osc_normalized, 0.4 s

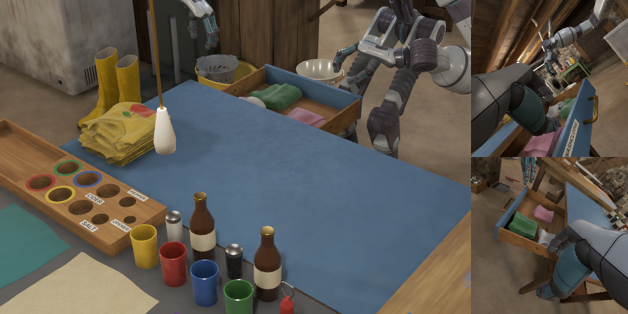R 676 -328 887, 0 0 -100, 19 98 0, 79, tips 21 8 153, 30 107 155, 6 107 155. L 505 137 828, 36 -57 -74, -25 70 -67, 38, tips 22 -28 153, 30 -85 155, 6 -87 154. Base. Camera 2213 1158 1805, -63 -55 -55, -65 76 -3

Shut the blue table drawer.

[0.000, 0.000, 0.000, 0.000, 0.000, 0.000, -0.32, 0.000, 0.000, 0.000, 0.000, 0.000, 0.000, 0.000, 0.000, 0.000, -0.221, 0.006, -0.120, -0.197, -0.012, 0.116, 0.56, 0.001, -0.028, 0.000, 0.003, 0.033, 0.000, 0.000, 0.031, 0.000, 0.000, 0.000, 0.000]
